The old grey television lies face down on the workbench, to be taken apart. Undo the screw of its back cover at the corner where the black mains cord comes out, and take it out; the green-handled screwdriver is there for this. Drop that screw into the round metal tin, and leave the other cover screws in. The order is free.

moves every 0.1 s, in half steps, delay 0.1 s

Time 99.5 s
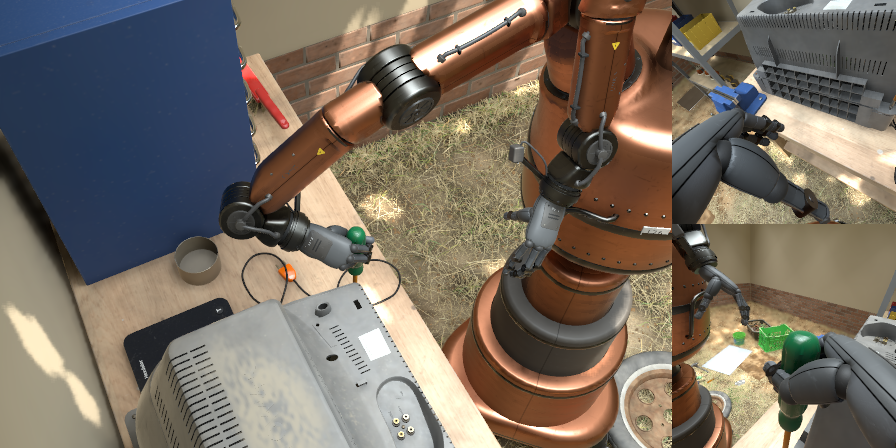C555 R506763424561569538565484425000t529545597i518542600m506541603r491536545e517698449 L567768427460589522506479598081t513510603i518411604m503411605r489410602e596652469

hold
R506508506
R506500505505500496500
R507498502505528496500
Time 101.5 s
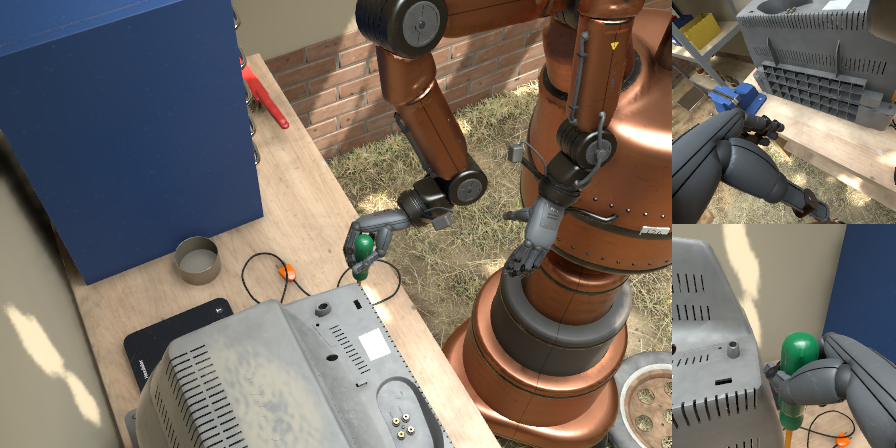C555 R503763413459568440411484543000t528544598i518542600m506541603r492537546e518670450 L567768427460589522506479598081t513510603i518411604m503411605r489410602e596652469

R484500496496608501500
R489504497496594501500
R495514497496552501500e507544481
R499520498496502501500e496526501
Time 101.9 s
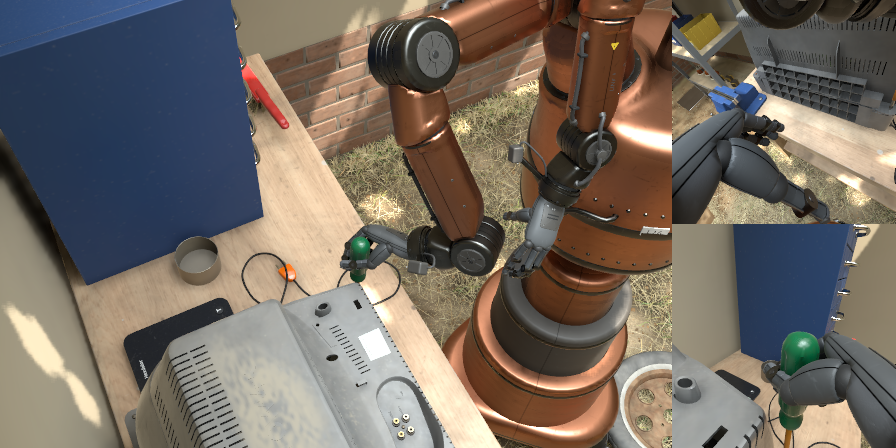C555 R500763413431568475452484586000t528544598i518542600m506541603r492537546e521678442 L567768427460589522506479598081t513510603i518411604m503411605r489410602e596652469

R501520498496450501500
R501520498496416501500e483484532
R505520496496404501500e479484542
R509520495496400501500e480482544
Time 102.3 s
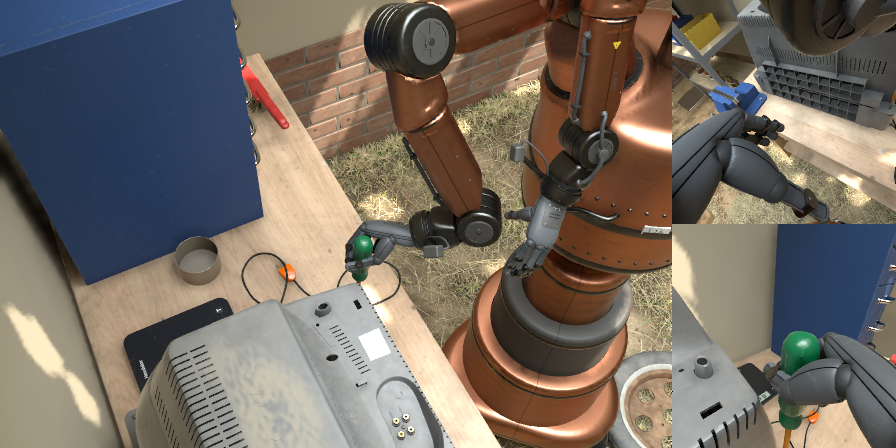C555 R502763413453568444415484551000t529545597i518542600m506541603r492536545e518672449 L567768428460589522506479598081t513510603i518411604m503411605r489410602e596652469

R511520497496400499500
R514518498495402497500
R513518502495402497500
R512518505495404497500
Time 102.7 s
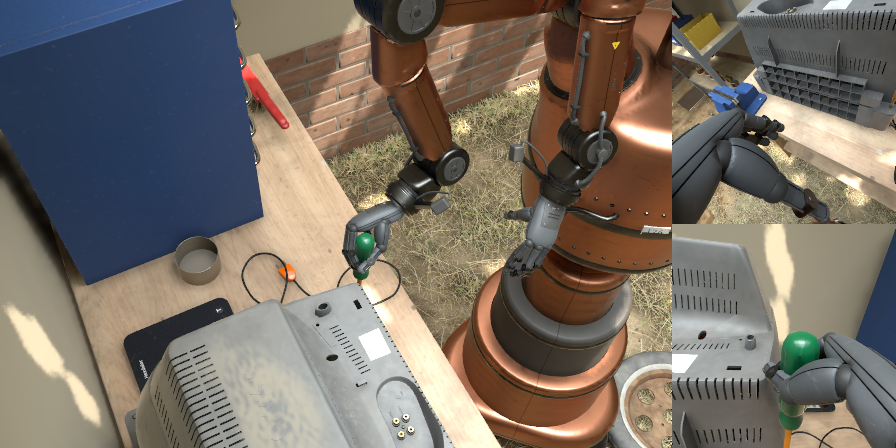C555 R506763413494569428402484492000t529544597i518541600m506542603r491536545e515666457 L567768427460589522506479598081t513510603i518411604m503411605r489410602e596652469

R511518509494404495500
R509518510496402495500e486518529
R508518512498402494500e490530507
R506518513498400494500e490546488
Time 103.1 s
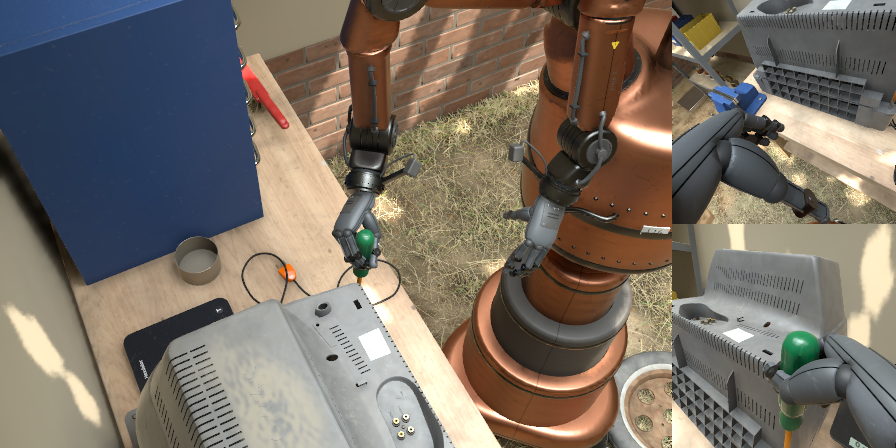C555 R509763416541569440429483432000t529545597i518541600m505541603r491536545e513662465 L567768428460589522506479598081t513510603i518411604m503411605r489410602e596652469

R502518514500398494500e493562469
R501518516502396493500
R500518515502394493500
R498518515503394495500
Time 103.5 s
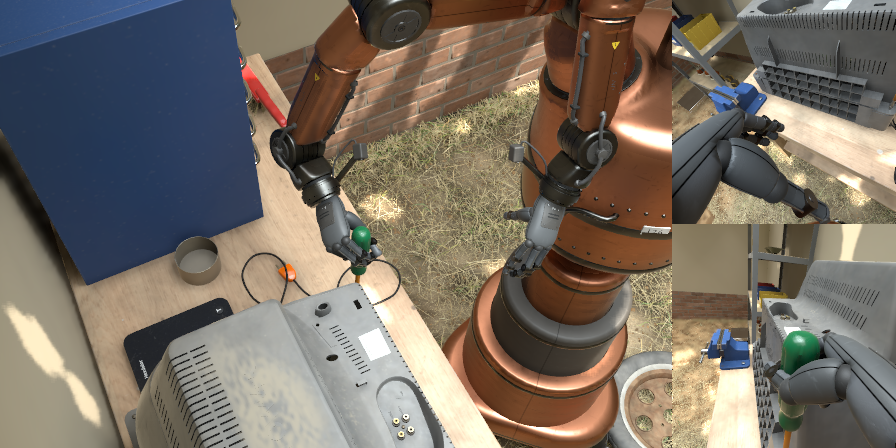C555 R509763420570569482492483402000t529545597i518541600m505541603r491536545e512670460 L567768427460589522506479598081t513510603i518411604m503411605r489410602e596652469

R498518513505402494500
R497518511505414494500
R499518511505422496500
R502518508507448496500
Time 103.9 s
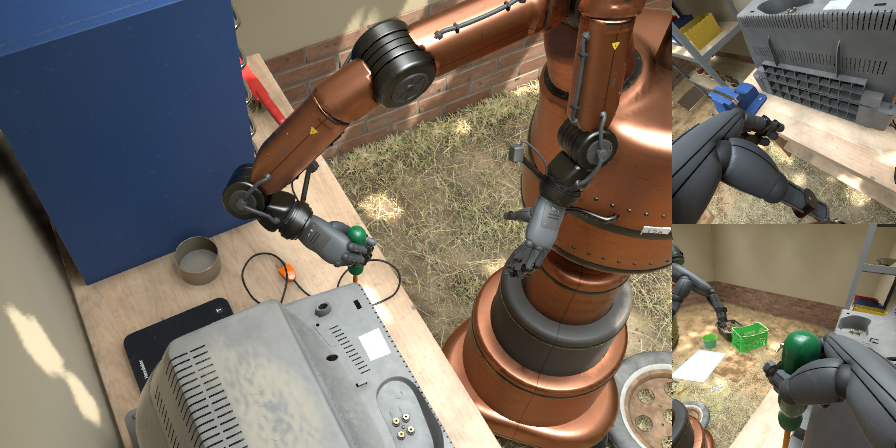C555 R506763423564569533559484421000t529545597i518541600m505541603r491536545e516694450 L567768427460589522506479598081t513510603i518411604m503411605r489410602e596652469

R504518507
R505518509505492496500
hold
hold
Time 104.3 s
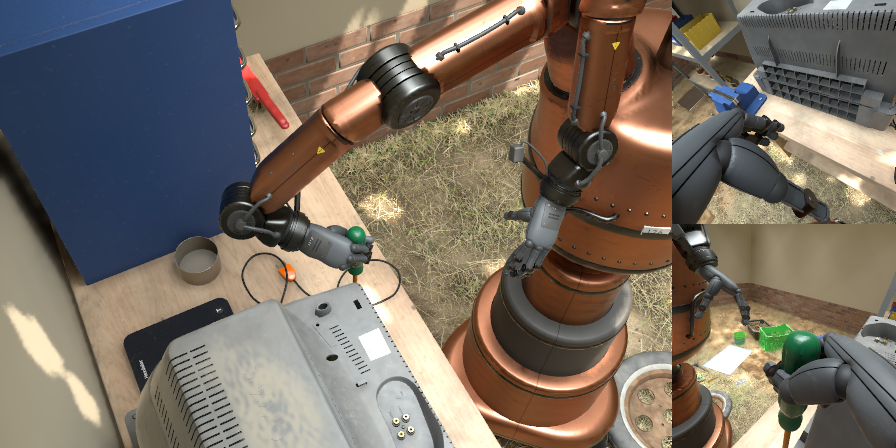C555 R506763424561569538565484426000t529545597i518541600m505541603r491536545e517698449 L567768427460589522506479598081t513510603i518411604m503411605r489410602e596652469

R506510506
R506502506505500496500
R507500504505526496500
R511500501503556497500
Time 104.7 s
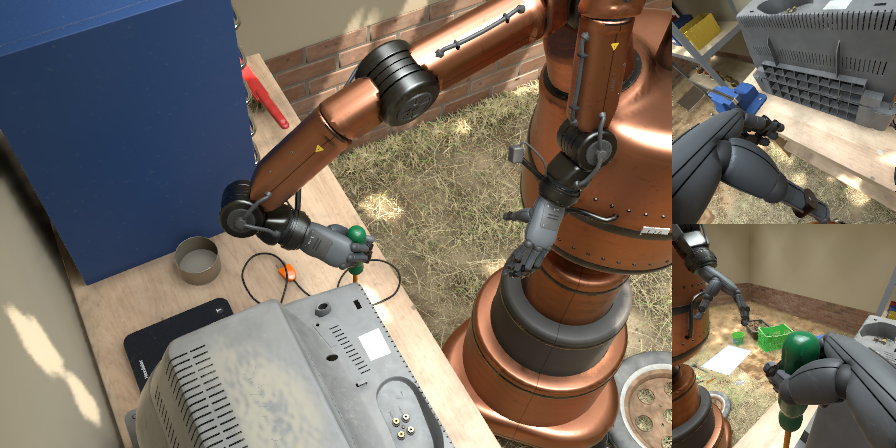C555 R506763423563569536562484423000t529545597i518541600m505541603r491536545e517696449 L566768427460589522506479598081t513510603i518411604m503411605r489410602e596652469

R515502500503576497500
R516502497501590496500
R514502492501600496500
R510502486501604496500
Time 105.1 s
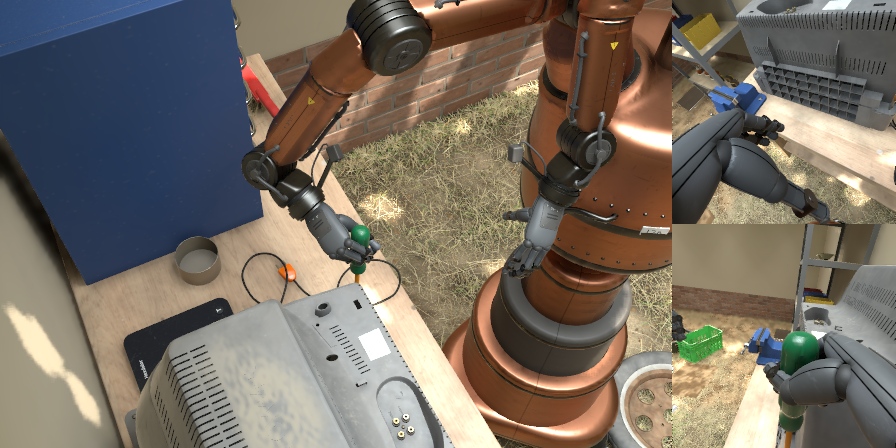C555 R509763420572568486496483401000t528545597i518542600m505541603r492537546e513673458 L566768427461589522506479598081t513510603i518411604m503411605r489410602e596651469

R508502485500606494500
R507502488498600494500e494460556
R507502488499592496500e496480537
R504502484498588494500e500496506
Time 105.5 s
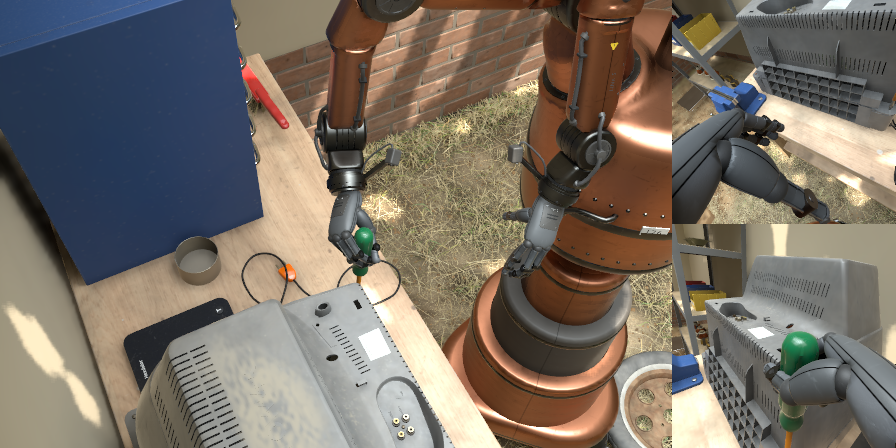C555 R509762417548568445436483425000t528544598i518542600m505541603r492537546e512664467 L566768427461589522506479598081t513510603i518411604m503411605r489410602e596652469

R499502482496588495500e502508480
R497502482497590497500
R495502485497592497500
R492502486495594497500
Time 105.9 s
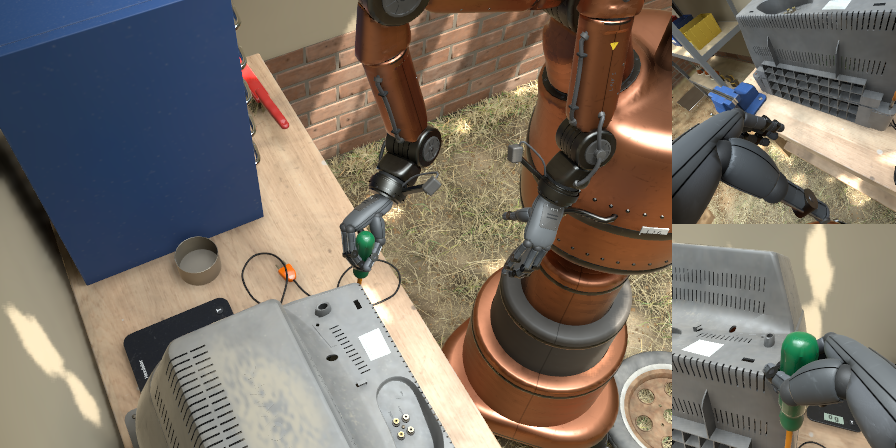C555 R506762413498568427402484488000t528544598i518542600m506541603r492537546e514665462 L566768427461589522506479598081t513510603i518411604m503411605r489410602e596652469

R488502487495596497500
R488502489496596499500
R487502491496600499500
R484502496496606499500
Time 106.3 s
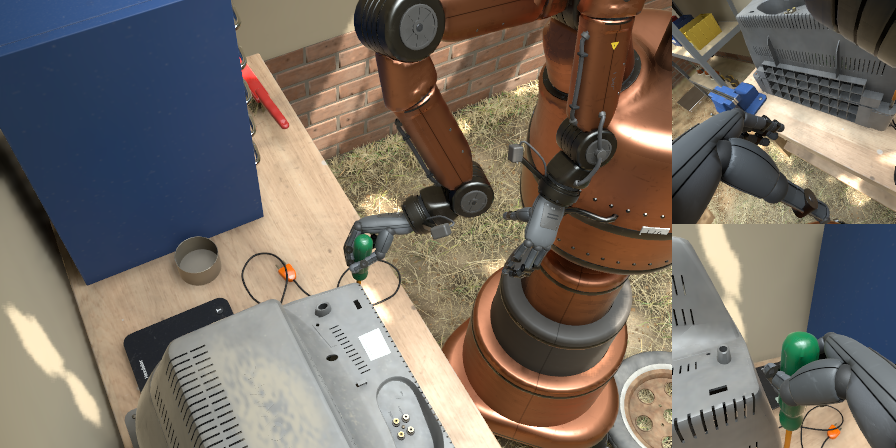C555 R502762413455568442414484547000t528544598i518542600m506541603r492537546e516671452 L567768427460589522506479598081t513510603i518411604m503411605r489410602e596652469

R487504498496602501500e515560460
R493512498496564501500e512546471
R498520499496514501500e505520488
R499520498496460501500
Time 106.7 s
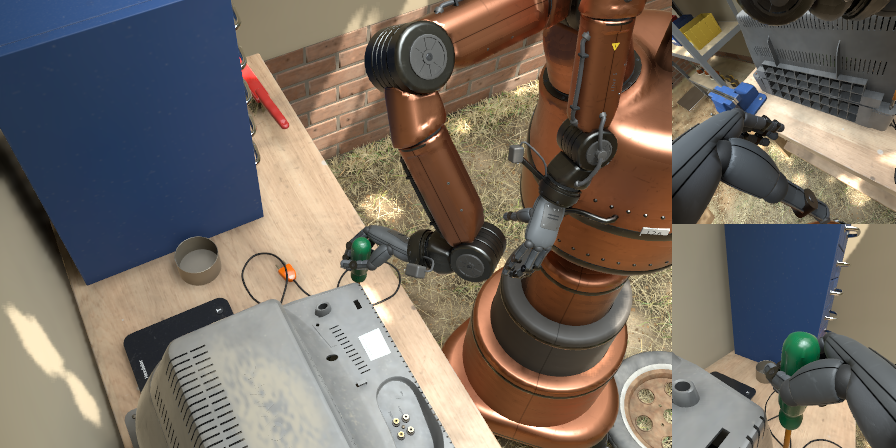C555 R500763413432568474450483585000t528544598i518541600m506541603r492537546e519679444 L567768427460589522506479598081t513510603i518411604m503411605r489410602e596651469

R503520495496420501500
R507518496496404501500
R510518497496400501500
R512518498496400499500e480482550
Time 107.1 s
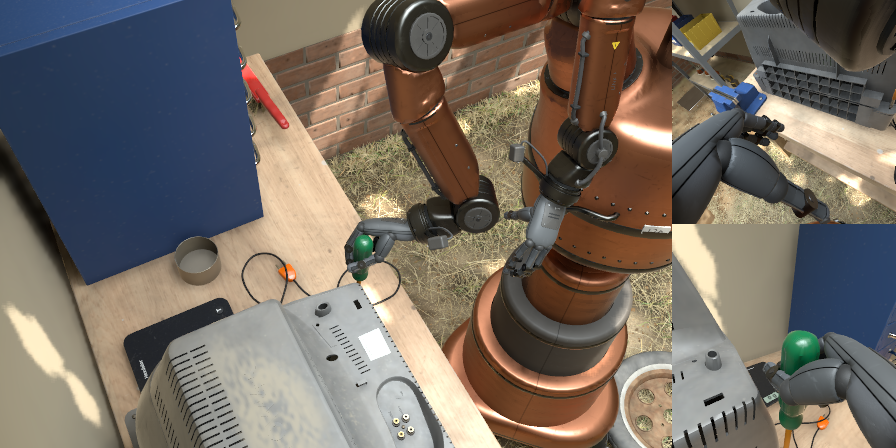C555 R503763413462569438409483538000t529545597i518541600m506541603r492536545e517670450 L567768428460589522506479598081t513510603i518411604m503411605r489410602e596652469

R512518498496402499500e481486548
R513516502495402497500e486490542
R511516503495402497500
R510516505495404497500
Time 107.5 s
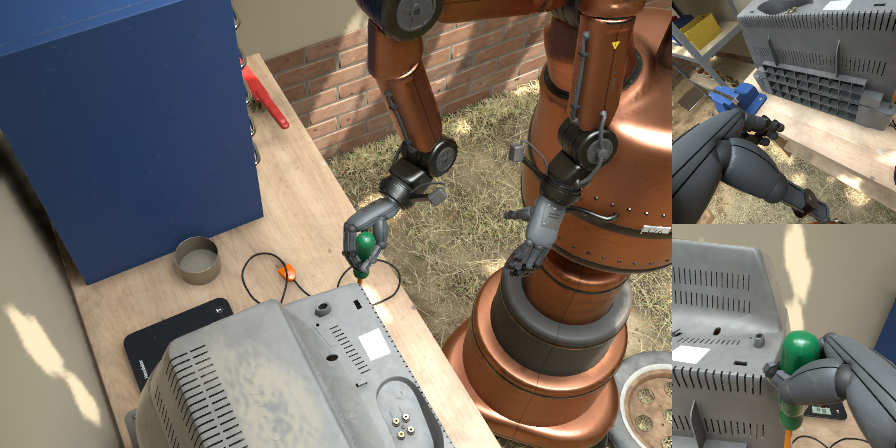C555 R507763413510569428406483471000t529544597i518541600m506541603r491536545e515663460 L567768427460589522506479598081t513510603i518411604m503411605r489410602e596652469

R509516510496404495500
R508516512498402494500e489526512
R506516513498400494500e492542488
R505516515500398494500
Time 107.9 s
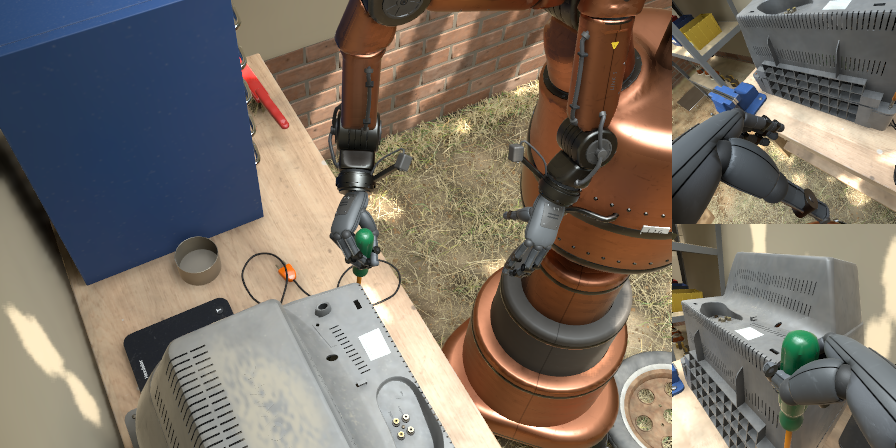C555 R509763416549569446439483423000t529545597i518541600m505541603r492536545e513663464 L567768428460589522506479598081t513510603i518411604m503411605r489410602e596652469

R503518516501396496500
R500518515503394495500
R498516515505394494500
R496516514505400494500
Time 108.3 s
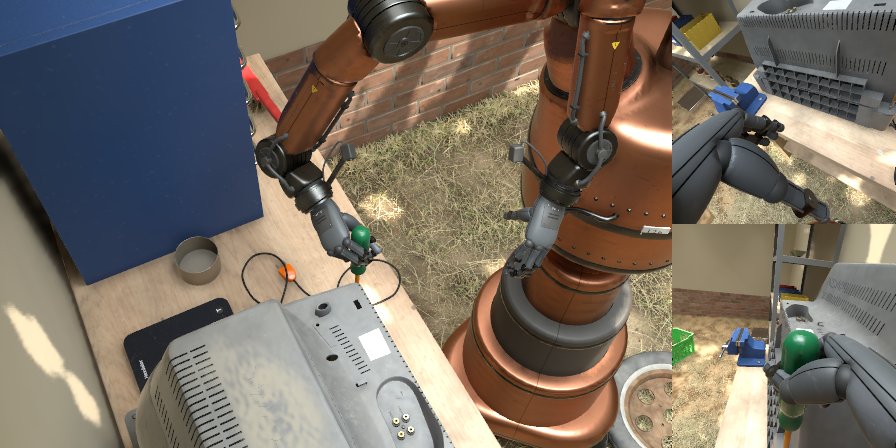C555 R509763421572569494507483402000t529545597i518541600m505541603r491536545e513674457 L567768427460589522506479598081t513510603i518411604m503411605r489410602e596652469

R497516509505412494500
R497516509505420496500
R501516510505442496500
hold
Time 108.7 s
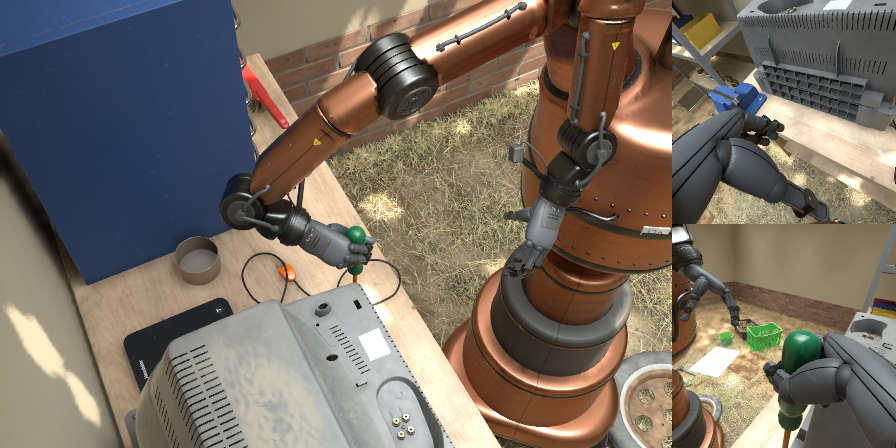C555 R506763423562569537563484424000t529545597i518541600m506541603r491536545e517697449 L567768427460589522506479598081t513510603i518411604m503411605r489410602e596652469

R506516506505490496500
R504516507
hold
hold
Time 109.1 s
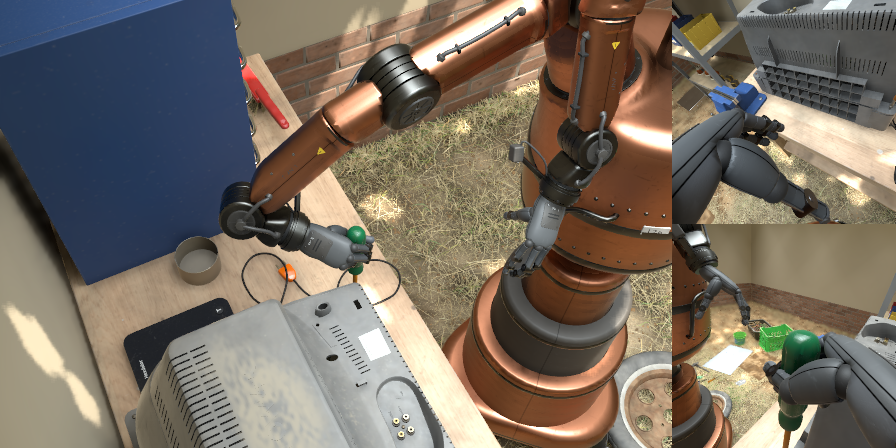C555 R506763424561569538565484426000t529545597i518541600m505541603r491536545e517698449 L567768427460589522506479598081t513510603i518411604m503411605r489410602e596652469

R506510506
R506502506505496496500
R507498504505520496500
R511498501503552497500
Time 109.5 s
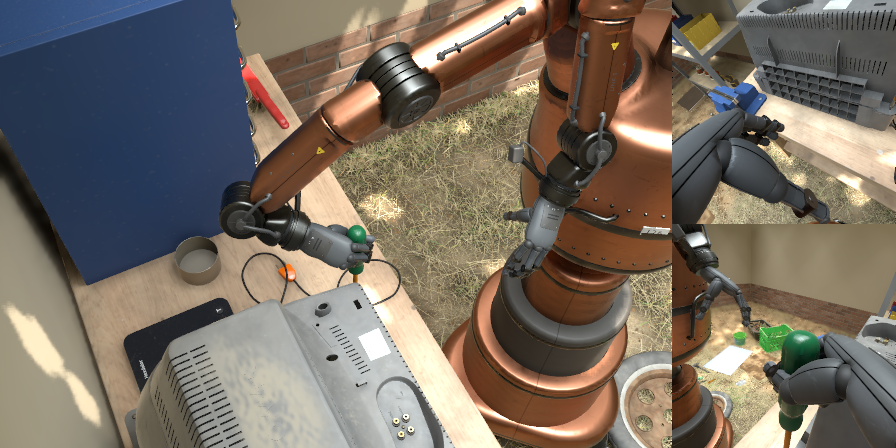C555 R506763423564568534559484421000t529545597i518542600m505541603r491536545e516693449 L566768427461589522506479598081t513510603i518411604m503411605r489410602e596652469

R515500500503572497500
R514500498501586498500
R514500492501598496500
R511500488501608496500
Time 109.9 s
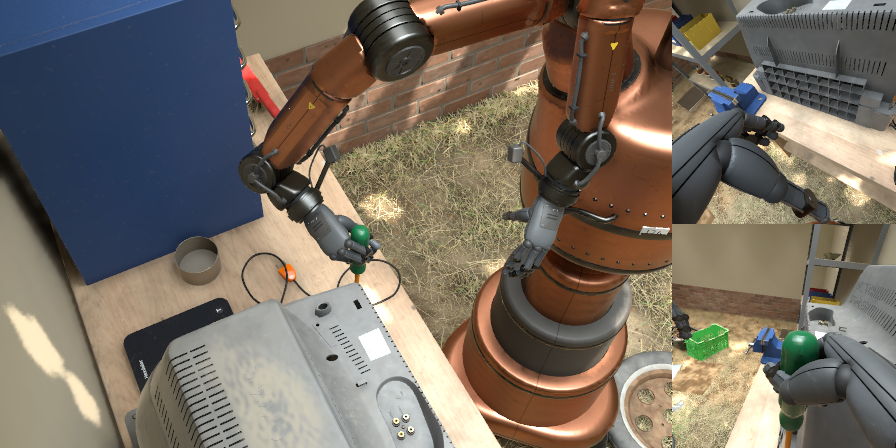C555 R509762421572568489500484401000t529545597i518542600m505541603r492537546e513674457 L566768427461589522506479598081t513510603i518411604m503411605r489410602e596651469

R508500485499610496500
R506500486499602496500
R506500486499592496500e498474534
R504500484498588494500e500490513
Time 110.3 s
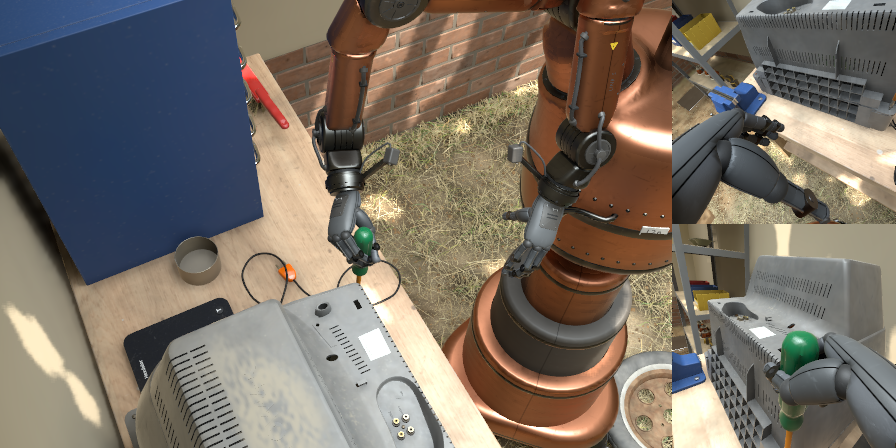C555 R509762416544568442432483429000t528544597i518542600m505541603r492537546e513662466 L566768427461589522506479598081t513510603i518411604m503411605r489410602e596652469

R499500484496588495500
R497500482497590497500
R495500485497590497500
R493500485498590499500
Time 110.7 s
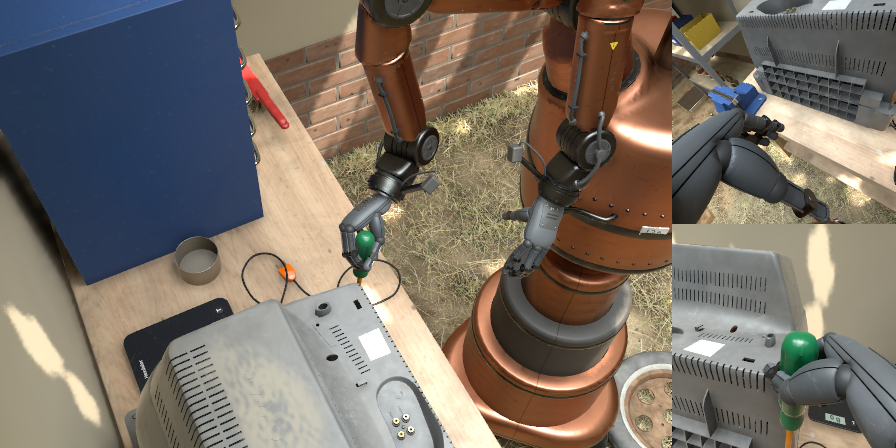C555 R506762413499568427402485487000t528544598i518542600m506541603r492537546e514664461 L566768427461589522506479598081t513510603i518411604m503411605r489410602e596652469

R492500486496592499500
R488500489496594499500
R485500492496598499500
R484500496494604502500
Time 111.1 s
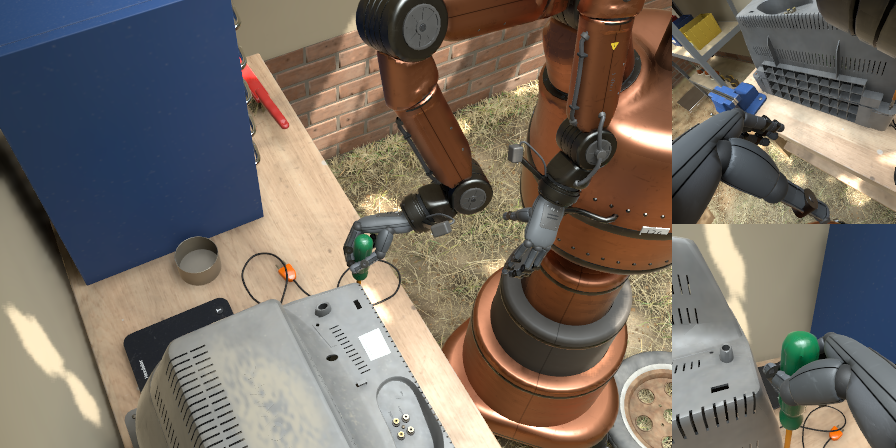C555 R503762413458568441412484545000t528544598i518542600m506541603r492537546e517669451 L567768427460589522506479598081t513510603i518411604m503411605r489410602e596652469

R487502498496606501500
R493510498496572501500
R497520497496524501500
R501520498496468501500e494506508
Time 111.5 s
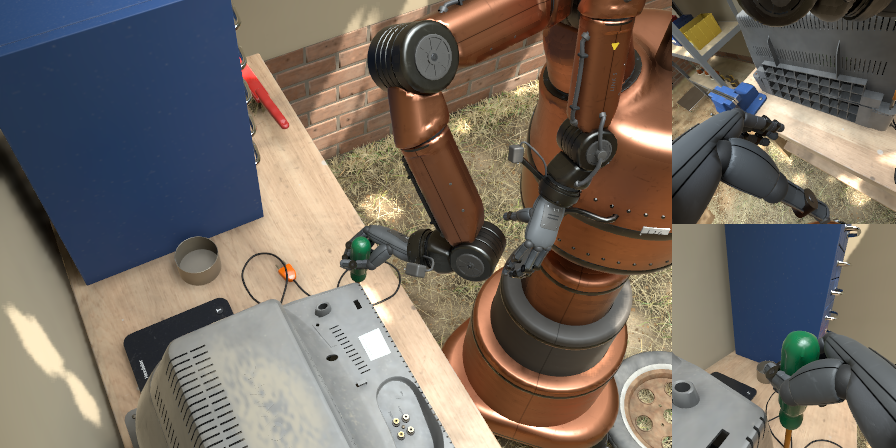C555 R500762414431568475452484586000t528544598i518542600m506541603r492537546e520678443 L567768427460589522506479598081t513510603i518411604m503411605r489410602e596652469

R503520497496426501500e487486525
R503520497496406501500e476482545
R507520496496400501500
R510520497496400499500
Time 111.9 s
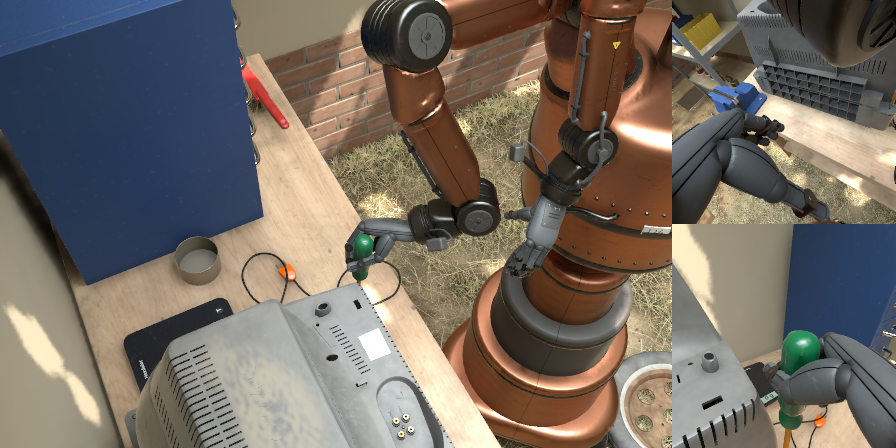C555 R503763413459568439411483541000t529545597i518541600m506542604r492536545e517671451 L567768428460589522506479598081t513510603i518411604m503411605r489410602e596652469

R514520498496400499500
R515518500496402499500
R513518502495404497500
R510518505494404495500
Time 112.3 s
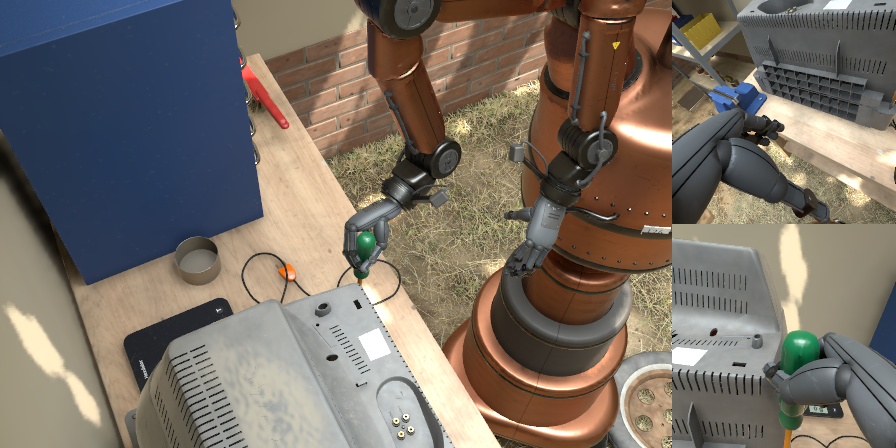C555 R507763413507569428405483474000t529544597i518541600m506542603r491536545e514664461 L567768427460589522506479598081t513510603i518411604m503411605r489410602e596652469

R509518510496406495500
R507518510498406494500
R505518511498406494500
R504518513498404494500e492552480
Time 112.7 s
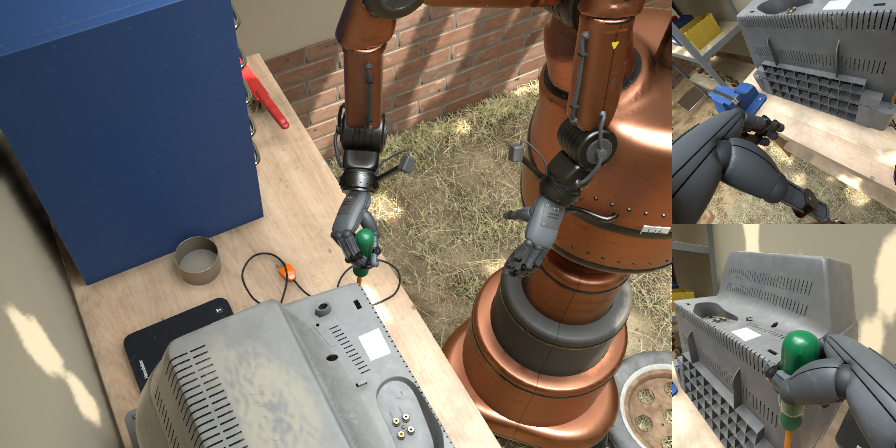C555 R509763416550569448441483421000t529545597i518541600m505541603r491536545e512663467 L567768427460589522506479598081t513510603i518411604m503411605r489410602e596652469

R503518516500398494500e495570457
R503518516502396493500
R500518515505394494500
R498518513505396494500
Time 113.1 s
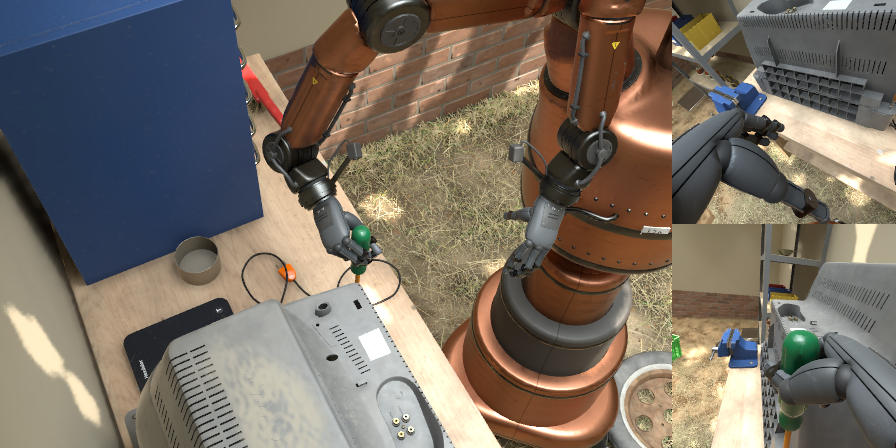C555 R509763420571569488500483401000t529545597i518541600m505541603r491536545e512672460 L567768427460589522506479598081t513510603i518411604m503411605r489410602e596652469

R495518512505406494500
R497518511505418494500
R499518511505434496500
R503518510505462496500
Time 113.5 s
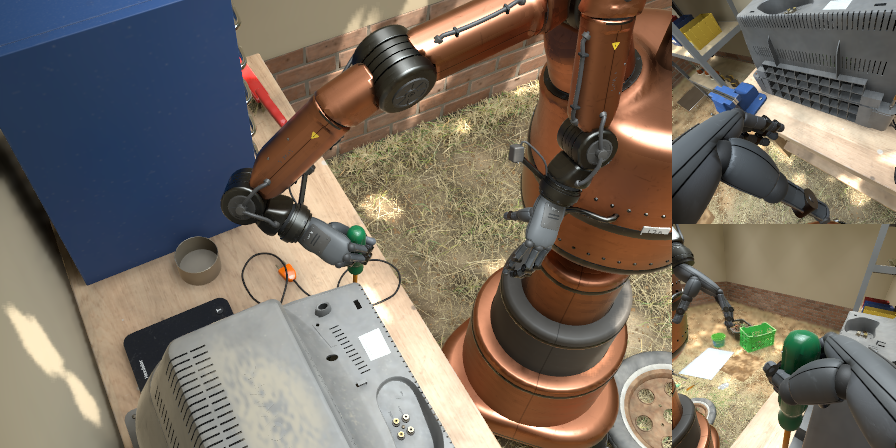C555 R506763423565569532558484420000t529545597i518541600m505541603r491536545e515691451 L567768427460589522506479598081t513510603i518411604m503411605r489410602e596652469

R507518508507484496500
hold
hold
R504510507
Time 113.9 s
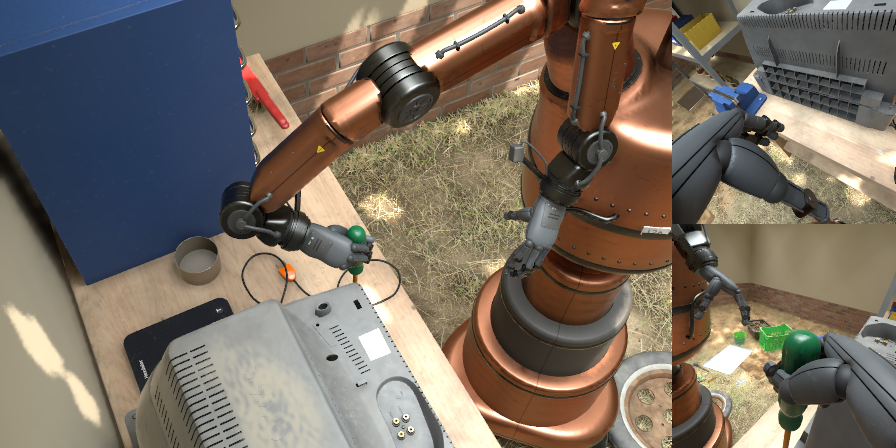C555 R506763423561569538565484426000t529545597i518541600m505541603r491536545e517697449 L567768427460589522506479598081t513510603i518411604m503411605r489410602e596652469

R504502507505500496500
R507500504505528496500
R513500500503560495500
R515502500503578495500
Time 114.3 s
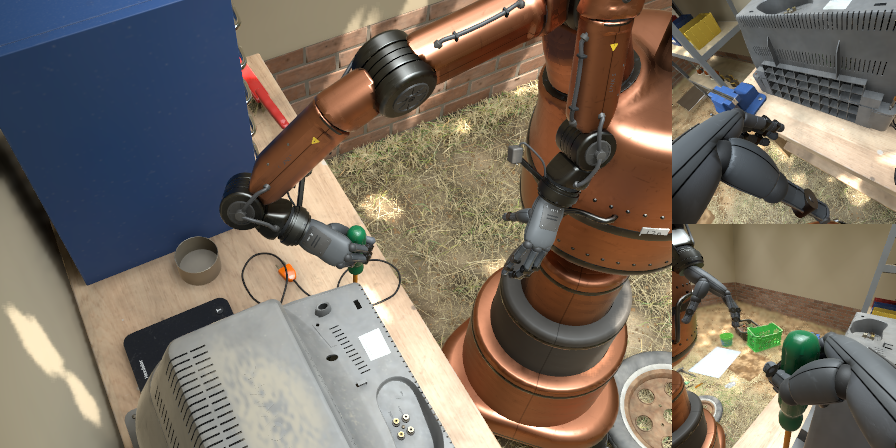C555 R507762423569568523545484412000t529545597i518542600m505541603r492536545e515687452 L566768427461589522506479598081t513510603i518411604m503411605r489410602e596651469

R514502498503590497500
R514502492501602498500
R511502488501606496500
R508502485498604494500e495444558
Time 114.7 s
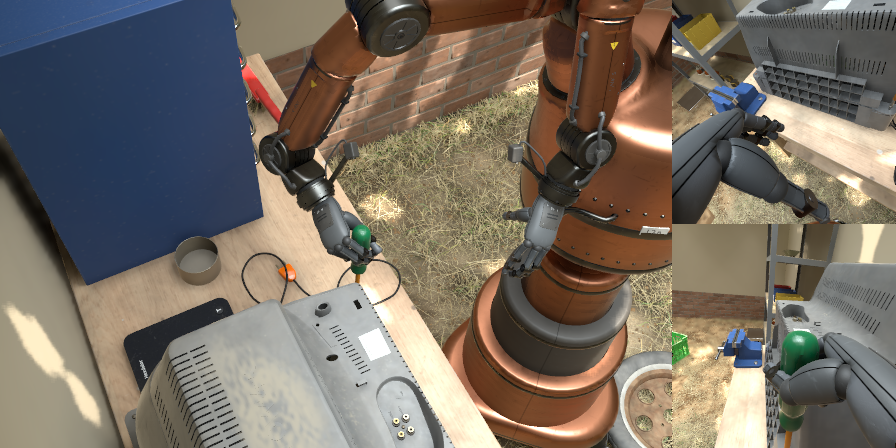C555 R509762420569568477484483403000t528544597i518542600m505541603r492537546e513672459 L566768427461589522506479598081t513510603i518411604m503411605r489410602e596651469

R506502486498598494500e495464552
R504502486498590494500
R504502484498586494500
R501502483499588496500
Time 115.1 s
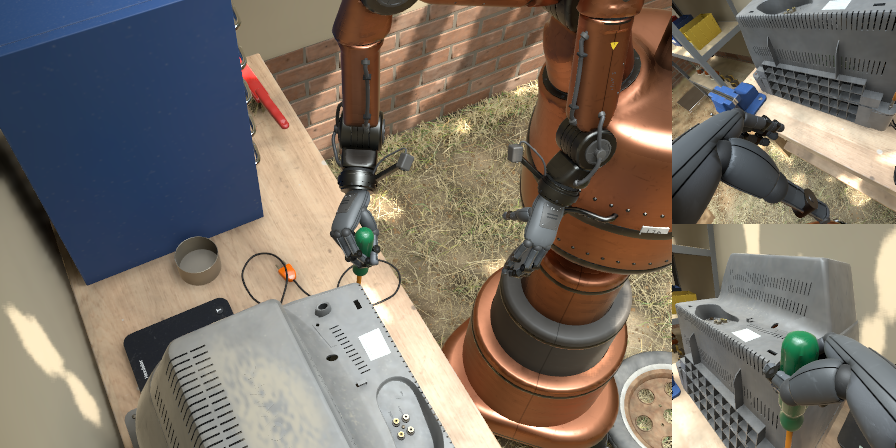C555 R509762416538568437424483437000t528544598i518542600m505541603r492537546e512662469 L566768427461589522506479598081t513510603i518411604m503411605r489410602e596651469

R497502482497588497500
R495502485497588497500
R492502486495592497500
R488502487495596497500
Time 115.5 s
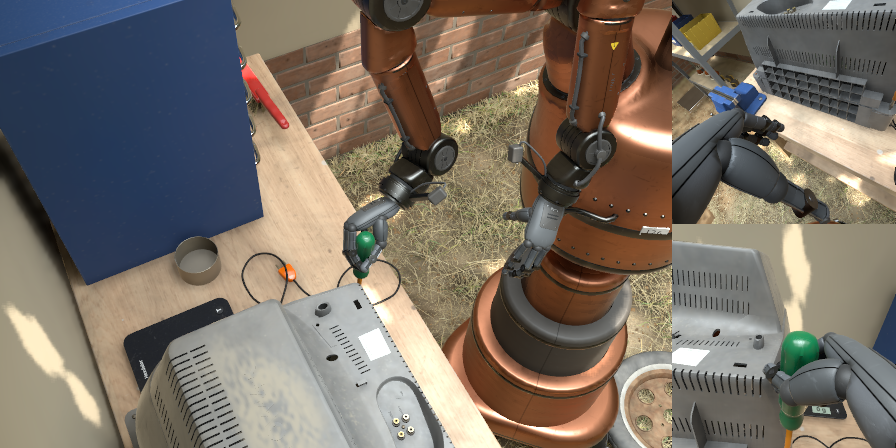C555 R506762413491568427401484497000t528544598i518542600m506541603r492537546e513665463 L567768427461589522506479598081t513510603i518411604m503411605r489410602e596652469

R486502490496600499500
R485502492496606499500
R486502496494610500500
R489506499496600501500
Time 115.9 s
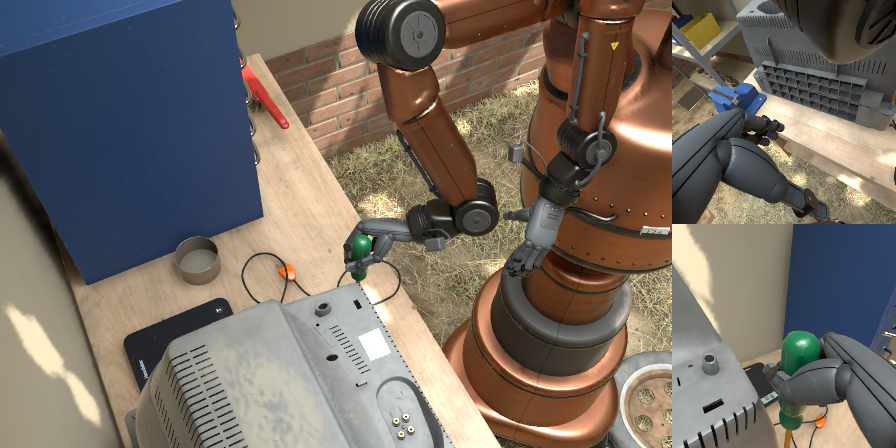C555 R501762413440568459433484572000t528544598i518542600m506541603r492537546e517677448 L567768427460589522506479598081t513510603i518411604m503411605r489410602e596652469

R493514498496558501500e517536466
R497520497496508501500e508514485
R501520498496456501500e495494510
R503518497496418501500e487478527
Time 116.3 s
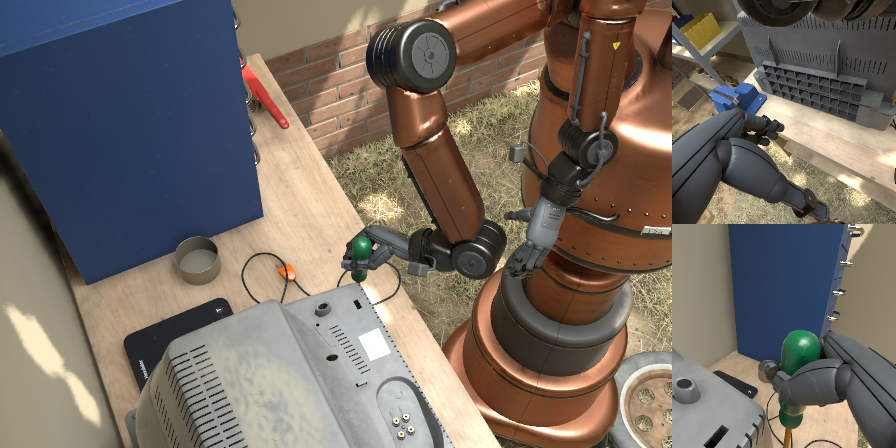C555 R501763413436568465439484578000t528544597i518542600m506542604r492537546e519678445 L567768427460589522506479598081t513510603i518411604m503411605r489410602e596652469

R505518496496404501500e485472534
R510518497496400501500e483474541
R512518498496400499500
R515516500496400499500e486480542
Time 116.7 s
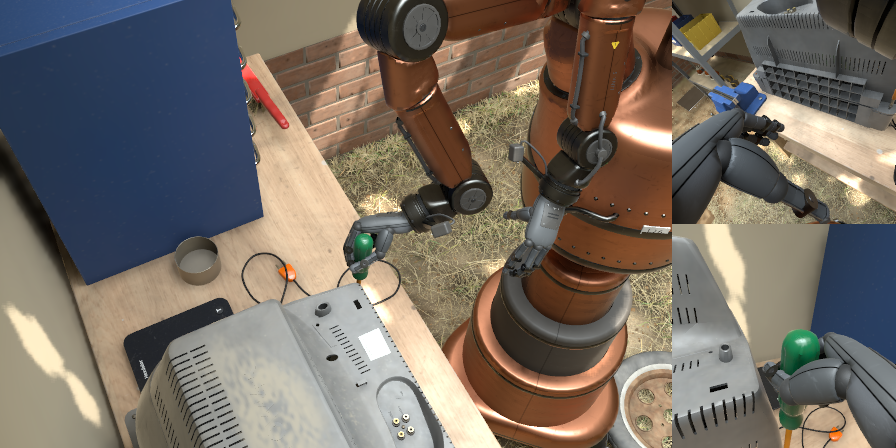C555 R504763413469568434405484528000t529545597i518541600m506541603r492536545e517670452 L567768428460589522506479598081t513510603i518411604m503411605r489410602e596652469

R513516502496402499500e486488542
R511516503495404497500e484496544
R511516507496404495500
R509516510498404494500
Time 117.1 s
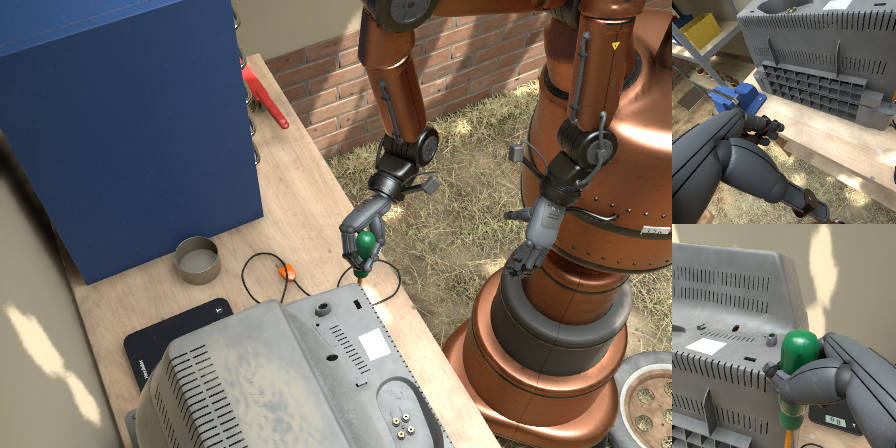C555 R508763414524568431413483454000t529544597i518541600m505541603r492536545e514662463 L567768427460589522506479598081t513510603i518411604m503411605r489410602e596652469

R506516513499402496500e487528512
R506516513499400496500e491542490
R504516513500398494500e493560471
R501516516502396493500
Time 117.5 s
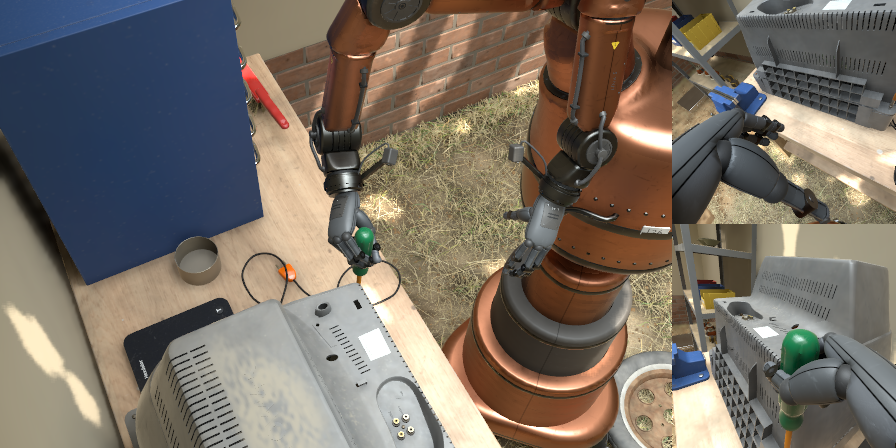C555 R509763417558569457456483412000t529545597i518542600m505541603r492536545e513664464 L567768427460589522506479598081t513510603i518411604m503411605r489410602e596652469

R498516515503394495500
R496516516503394495500
R498516513505400494500
R497516511505412496500
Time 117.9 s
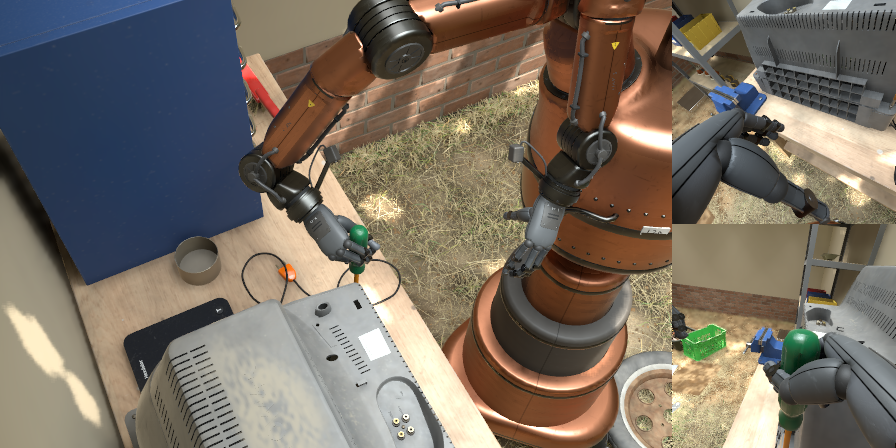C555 R508763422571569514534484408000t529545597i518541600m505541603r491536545e514684453 L567768427460589522506479598081t513510603i518411604m503411605r489410602e596652469

R498516509505422496500
R501516510505448496500
R504516507505476496500
hold
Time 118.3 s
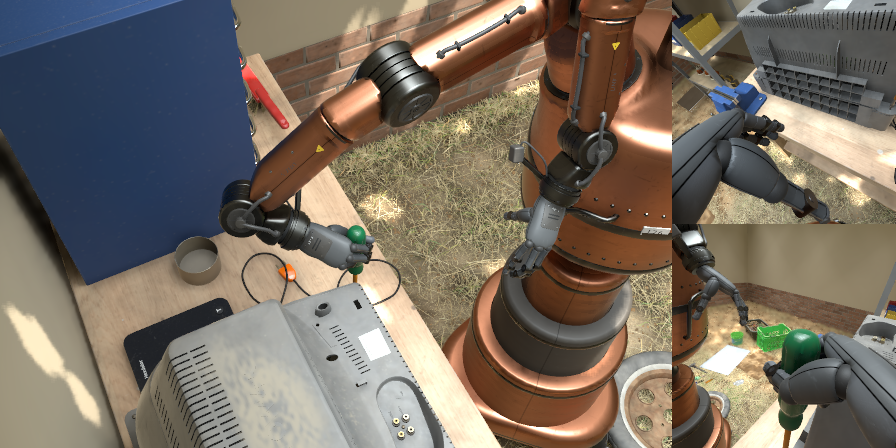C555 R506763423562569538564484425000t529545597i518541600m505541603r491536545e517698449 L567768427460589522506479598081t513510603i518411604m503411605r489410602e596652469

hold
R504506507
R506500506505500496500
R507498502503528497500
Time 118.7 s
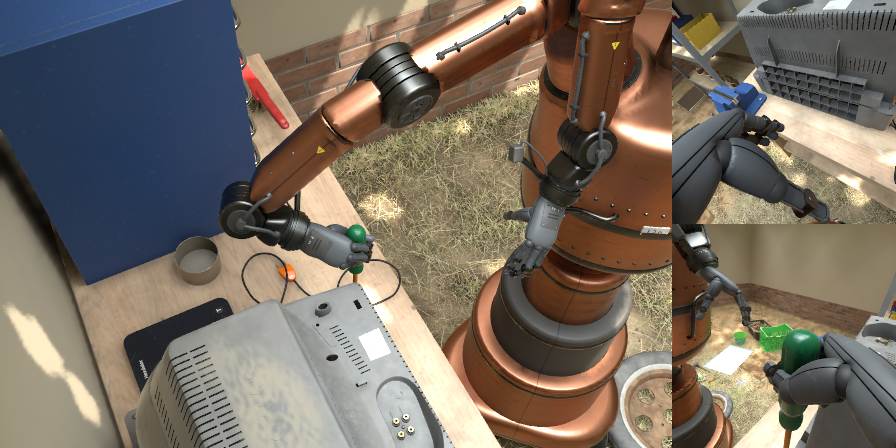C555 R506763424562569538564484425000t529545597i518542600m505541603r491536545e517697449 L567768427460589522506479598081t513510603i518411604m503411605r489410602e596652469

R513498500503560497500
R515500500501578498500
R513500496501592498500
R514500492501602496500
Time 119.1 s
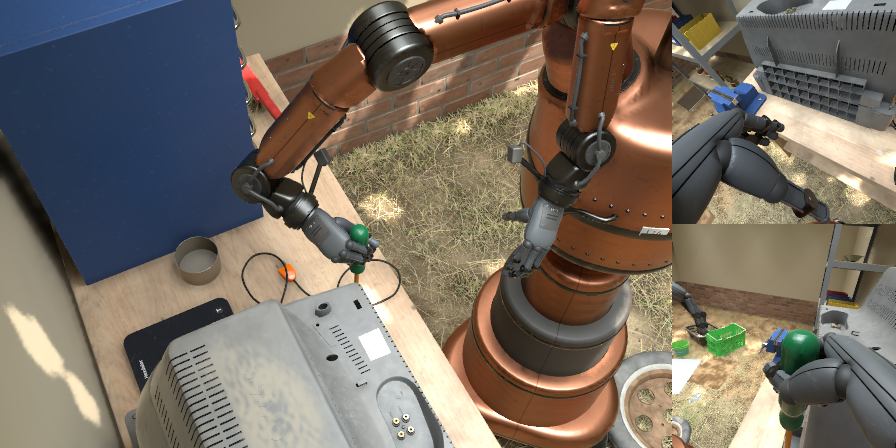C555 R509762421573568499513484402000t529545597i518542600m506541603r492537546e513677455 L566768427461589522506479598081t513510603i518411604m503411605r489410602e596651469

R510500486499608496500
R508500485499608496500
R506500486501598496500e496460549
R504500486499590496500e498480528
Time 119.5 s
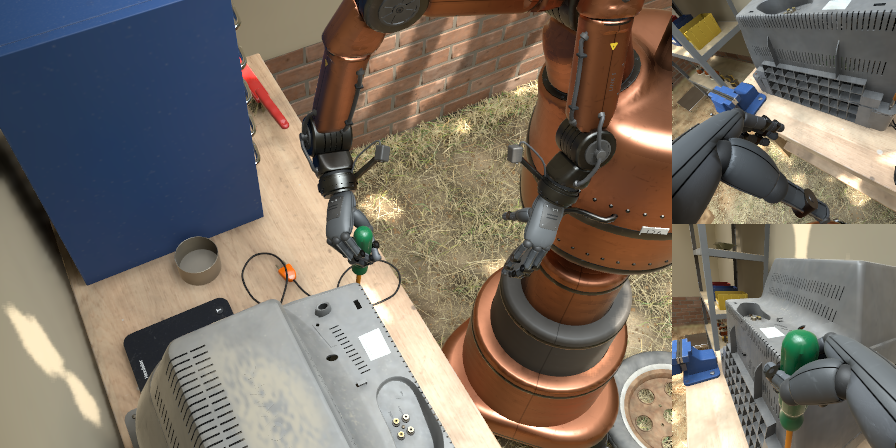C555 R509762417551568447440484422000t528545597i518542600m506541603r492537546e512663466 L566768427461589522506479598081t513510603i518411604m503411605r489410602e596651469

R502500485497588497500
R499500482497588497500
R497500482497590497500
R495500485497590497500
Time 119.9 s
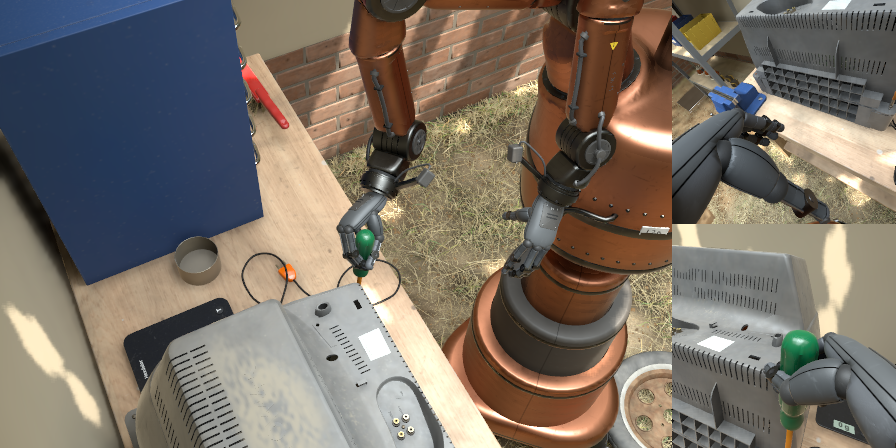C555 R507762414513568428407484468000t528544598i518542600m506541603r492537546e513662466 L566768427461589522506479598081t513510603i518411604m503411605r489410602e596651469

R492500488497590497500
R490500488496592499500
R488500489496596501500
R485500492496600501500
